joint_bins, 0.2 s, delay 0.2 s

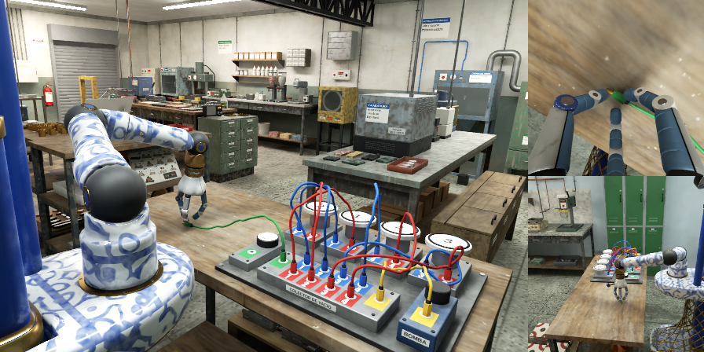R joints -79 72 -76 102 84 78 65, 458 292 899, -2 18 -98, 7 -98 -18, 27, tips 0 -22 147, 19 11 146, -19 11 147. Torso joints 573. Base. Camera -281 -651 1363, 74 62 -26, 65 -76 3

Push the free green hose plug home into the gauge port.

129 128 128 127 128 128 128 51 128 128 128 128 128 128 128 128 128 128 128 128 128
